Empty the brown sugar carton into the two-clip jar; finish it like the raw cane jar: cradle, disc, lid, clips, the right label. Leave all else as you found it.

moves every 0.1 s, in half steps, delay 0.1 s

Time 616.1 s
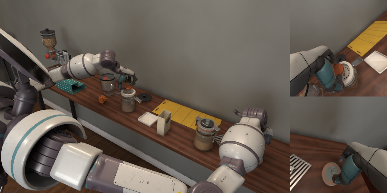C532 R639686441500600500594500534035t522520653i522596654m509554593e544650343 L474666547499600500427500432027t524474633i525409635m509444578e346650541

hold
hold
hold
L500512497
L500522494
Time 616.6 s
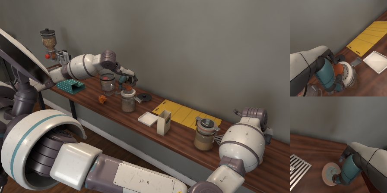C532 R639686441500600500594500534035t522520653i522596654m509554593e544650343 L474667546500600500427500432027t524474633i525409635m509444578e346651541

L500524497
L500516500
L500512500
L500506500501502499500
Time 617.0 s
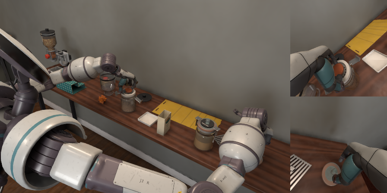C532 R639686441500600500594500534035t522520653i522596654m509554593e544650343 L474671546500600500427500432027t524474633i525409635m509444578e345653540

L500502500
L500500500500500500500
hold
hold
R502514496t500504500i500497500
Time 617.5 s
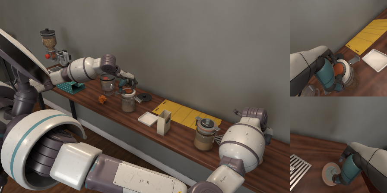C532 R639686441500600500594500534035t522520653i522596654m509554593e544650343 L474672546500600500426500432027t524474633i525409635m509444578e345654540

R503526494t500505500i500496500
R502536496i500496500
R500538497t499504500i500496500
R500532500i500496500
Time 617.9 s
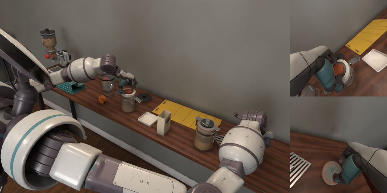C532 R640690441499600500594501534029t522524653i522593654m509554593e544651342 L474672546500600500426500432027t524474633i525409635m509444578e345654540

R500520500t500503500i501496500
R500512500t500503500i500496500
R500508500t500503500i500496500
Rt500503500i500496500
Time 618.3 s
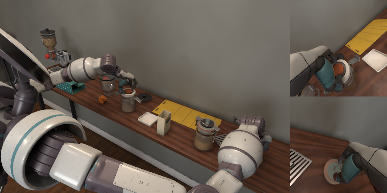C532 R640695440500600500594501534023t521528653i522588654m509554593e543653342 L474672546500600500426500432027t524474633i525409635m509444578e345654540

Rt500504500i500496500
Ri500496500
Rt500504500i500496500
Rt500504500i501496500
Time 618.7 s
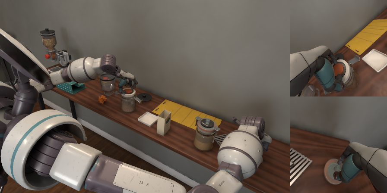C532 R640696441500600500594500534017t521532653i523583655m509554593e543653342 L474672546500600500426500432027t524474633i525409635m509444578e345654540

Rt500504500i501496500
Rt500504500i501496500
Rt500499500i500496500
Ri500496500
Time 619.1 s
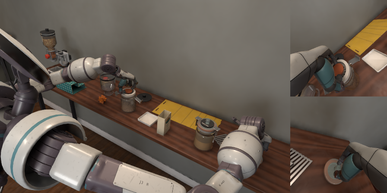C532 R640696441500600500594500534011t522535653i524578655m509554593e543653342 L474672546500600500426500432027t524474633i525409635m509444578e345654540

Ri500496500
Ri500496500
Rt500505499i500497499
Rt501515497i502488496m500500497
Rt502523494i504479492m500499496
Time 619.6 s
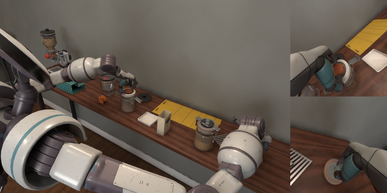C532 R640696441500600500594500534008t521536653i524574655m509554592e543653342 L474672546500600500426500432027t524474633i525409635m509444578e345654540

Rt502525492i504477490m500500496
Rt502525492i504476490m500500496
R500498500m500500496 Lt500498500i501505499
R500486500t503524492i504477491m500500496 Lt500499500i500502500
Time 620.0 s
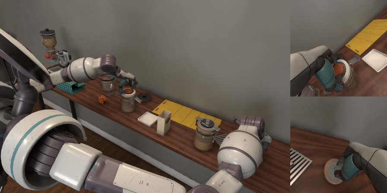C532 R640696441500600500594501534006t521537653i524573654m509554586e543653342 L474672546500600500426500432027t524474633i525409635m509444578e345654540

R500470500t503523493i504478492m500500496 L500498500t500500499i500499500
R496446501 L499496499t500501500
R487424507500498500500t504523493m500500496 Lt500501500i500499500
R471412519500494500500 L497496500t500502500
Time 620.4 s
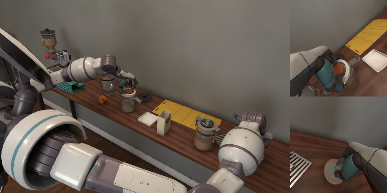C532 R639687441500600500594501535006t520538653i525573655m509554582e544650342 L474671546500600500426500432029t524475633i524407636m509444578e345653540

R454410530500492500500e506476503 L499494501t499503503i499497504
R444414537500490500500m500501498e507474504 L499480501m500501506
R442412538500490500500 L497464500t499502503i499499502m500501507
R442412538500490503500 L493446501t500501502m500500507
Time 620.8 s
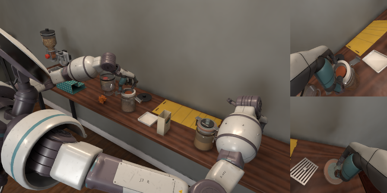C532 R628668448500600500591500541006t520538653i525573655m509555579e545646343 L474667546500600500426500432033t523478636i523405639m509445583e345651541

R442412538500490503500 L484436507500498500500m500500507e497464508
R439418541501490501500 L456446523500496500500m500500507e469468508
R435424542500490500500 L425460540500494500500m500501505e436478505
R424436547499488501500 L410472547500492500500e421486501
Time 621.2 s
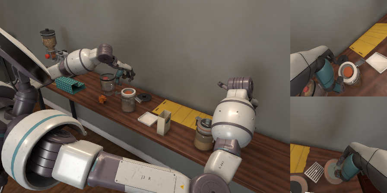C532 R615651457500600500588500548006t520538653i525573655m509555579e547643349 L465656550500600501428500430033t524479638i524405639m509445592e339645542

R416448554499486501500t505522493 L408476546499492499500m500500501e419488496
R414468557501484501500 L411480546500492500500e420488494
R414484557501484501500 L411478546499492501500e421486492
R412492556499486501500 L411476546499492501500e424484489
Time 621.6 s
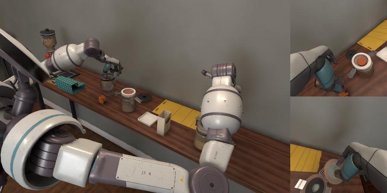C532 R596644469500600500582500557006t521537653i525573655m509555579e547644356 L445651561500600500433500426033t524479638i524405639m509445592e321643541

R411494557499484501500 L412480547500492500500e425486485
R408496560501484501500 L418494544500492500500e428492482
R409498558501484501500 L427506536500494500500e435498481
R411500557499484501500 L450514525500496500500e452502485
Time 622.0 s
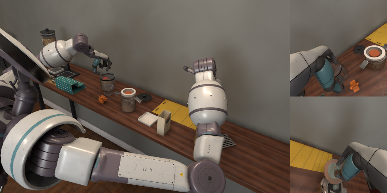C532 R576644481500600500575500566006t521537653i525573655m509555579e547646364 L427649570501600500437501422033t524479638i524405639m509445592e305641537

R412498558499486501500 L470514515501496501500
R412498558501486501500 L486510508
R411500557501484501500 L493506504
R411502557500484500500t506523493
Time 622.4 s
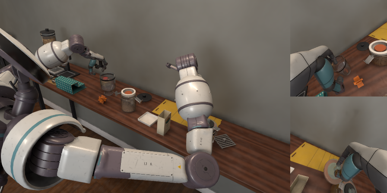C532 R557644494500600500567500574006t521537653i525573655m509555579e546650376 L423652572500600501438500421033t524479638i524405639m509445592e301641536

R409502558500484500500e491508561
R409502558500484503500e490506562
R408500557500484503500e487508565
R409502555500484500500e486508563
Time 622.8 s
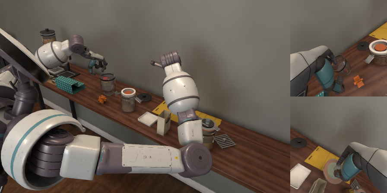C532 R537645507499600500557501582007t523537653i525573655m509555579e544652390 L423652572500600501438500421033t524479638i524405639m509445592e301641536

R411500557500486500500
R411500557501486501500
R409502558501484501500
R411502557500484500500
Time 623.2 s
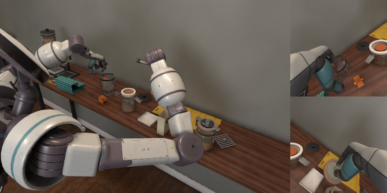C532 R520646518500600500549500587007t523537653i525573655m509555579e541653402 L423652572500600501438500421033t524479638i524405639m509445592e301641536

R411502557500484500500e473500567
R409502555501484501500e471498566
R409502555501486501500e467502567
R409502555500486500500e464502570
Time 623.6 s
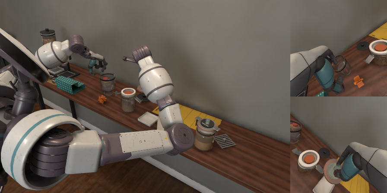C532 R498648532499600499537501593007t523537653i525573655m509555579e532654421 L423652572500600501438500421033t524479638i524405639m509445592e301641536

R411500557500484500500e463500565
R416506554501486501500e463504557
R428510546501488501500e466504549
R448516530500490500500
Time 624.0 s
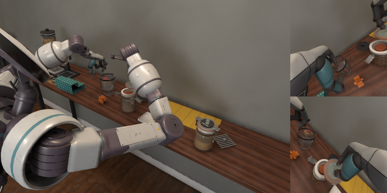C532 R479650543499600499527501596007t523537653i525573655m509555579e524654434 L423652573500600501438500421033t524479638i524405639m509445592e301641536

R468512519
R484508509503498500500
R493502504
hold
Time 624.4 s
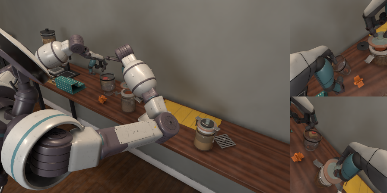C532 R475652546500600500524500597007t523537653i525573655m509555579e522655437 L423652572500600501438501421033t524479638i524405639m509445592e301641536

R499496499t503523493
hold
hold
R499512499
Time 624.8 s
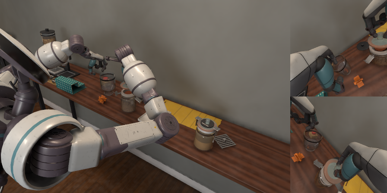C532 R475652546500600500524500597006t523537653i525573655m509555579e522656437 L423652572500600501438501421033t524479638i524405639m509445592e301641536

R499526499
R499532499
R499526499
R497522497
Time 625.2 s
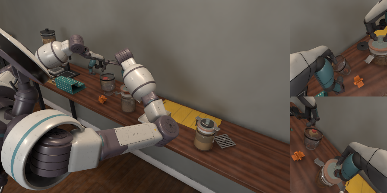C532 R474659546500600500525500597006t523538653i525573655m509555579e522660435 L423652573500600501438501421033t524479638i524405639m509445592e301641536

R499516499
R500508500
R500502500
hold
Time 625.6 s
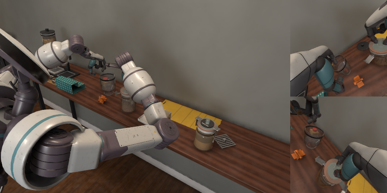C532 R474662546500600500525500597006t523538653i525573655m509555579e521661434 L423652572500600501438501421033t524479638i524405639m509445592e301641536

R499498499
hold
hold
R500500500t502517495i502483494
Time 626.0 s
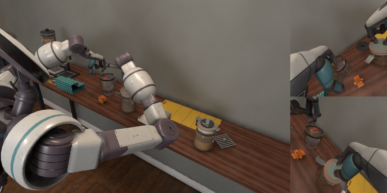C532 R474662546500600500525500597006t523538653i525573655m509555579e521662434 L423652572500600501438501421033t524479638i524405639m509445592e301641536

R500502500t501506498i501494498
Rt500499500i501500500
R499498499i500501500
R499500499
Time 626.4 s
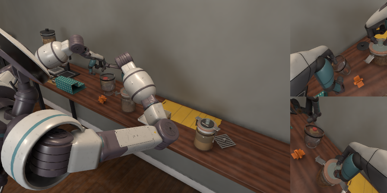C532 R474662546500600500525500597010t522535653i525575655m509555579e521662434 L423652572500600501438501421033t524479638i524405639m509445592e301641536

Rt501500500i499500500
Rt500497500i500502500
R500500500t500493500i499509499m500499503
R500498500t499491500i498513499m500500505
R500494500m500501509
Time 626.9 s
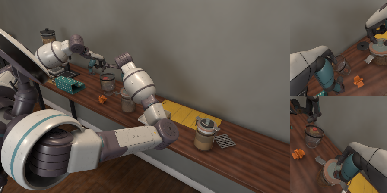C532 R474662546500600500525500597017t522531653i524581655m509555580e521662434 L423652572500600501438501421033t524479638i524405639m509445592e301641536

R500482500t500497500i499505500m500500508
R500468500t499500500m500500507
R500456500t500501500m500499505e504472510
R500452500m500500502e504466513
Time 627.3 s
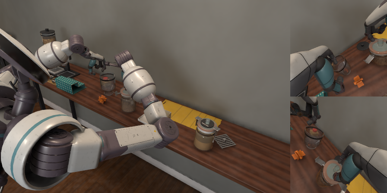C532 R474658546500600500524500597025t521527653i522589654m509555590e522658436 L423652572500600501438501421033t524479638i524405639m509445592e301641536

R500462500m500500502
R500474500
R501486501
R501492501
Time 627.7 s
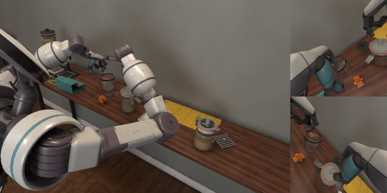C532 R474651546500600500525500597024t521527653i522589654m509555593e522655437 L423652572500600501438501421033t524479638i524405639m509445592e301641536

R500496500
hold
hold
hold
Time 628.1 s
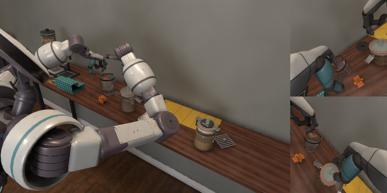C532 R474649546500600500525500597024t521527653i522589654m509555593e522654438 L423652572500600501438501421033t524479638i524405639m509445592e301641536

Rt500499500i500502501
Rt500490502i499512502
Rt500476502i499524502
Rt500466499i499533498
Rt500471497i500527496
Rt500482496
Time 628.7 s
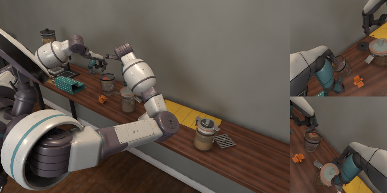C532 R474649546500600500525500597068t521499655i521620655m509555593e522654438 L423652572500600501438501421033t524479638i524405639m509445592e301641536

Rt500492498
hold
hold
R504498496503498500500t500506501i500499500 L507496496502502496500t500499498i500501498
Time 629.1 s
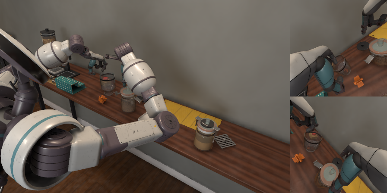C532 R474649546500600500525500597086t521486652i521629653m509555593e522654438 L423652572500600501438501421033t524479638i524405639m509445592e301641536

R510494490508498500500t500510501i500496501 L516492491503502492500t500499500i500501500
R517492484517500500500t500511501i500493501 L526492481507504487500t500495499i500505499m500500498
R523494481523500501500t500510500i500494500 L535494476510506485500t500499499i500501500m500500501
R526500478524498502500t500510500i500494499 L543506473512508481500t500497499i500504498m500500499
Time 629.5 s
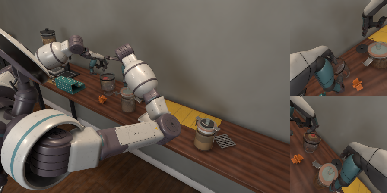C532 R476648544500600507524493597071t521496653i522620655m509555593e524656433 L426650571506600504437506423030t523477637i524407638m509445592e300642536

R528506477527498502500t500511500i500493499 L546520473512508478500t501494499i501506498m500500496
R530508477530500502500t500510499i500492499 L545532472513508476500t501492498i501508497e488534487
R530512477528500501500t500510495i500491500 L546536470513508476500t501503498i500496499m500500502e486538485
R530518474528498501500t502511488i500490496 L546538470513508476500t500504498i499495499e492540486
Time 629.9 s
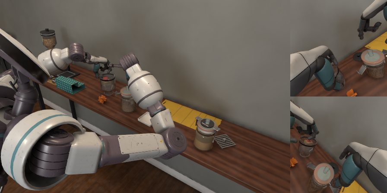C532 R483649540499596530523472593051t522511652i522610655m509555593e530667415 L438655564523596513435526429019t524470635i525415635m509445588e299651533

R529530475528498501500t503511482i501490490 L546540470513508476500t500506499i499494500
R526550478525498501500t501505489i502491485 L545540472513508479500
R522564482521500502500t500503492i501495491 L542536474512508481500
R517562486516500502500t500504496i499502507m500500499 L535530478510506482500
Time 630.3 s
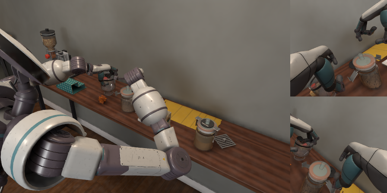C532 R489656535498588547522454586032t524522636i523595642m509555593e531680396 L449662558539589521436543436029t524476633i524408635m509445592e299661530

R510550490511500500500t500501498i499503506m499500500e494532447 L526522484508504485500
R506534495508500500500t500499502i501497495 L516514491505502490500
R503522497t500503502i502491494m500500499 L511510495503502494500
R501512499t501512499i502484494m501499496 L507506496
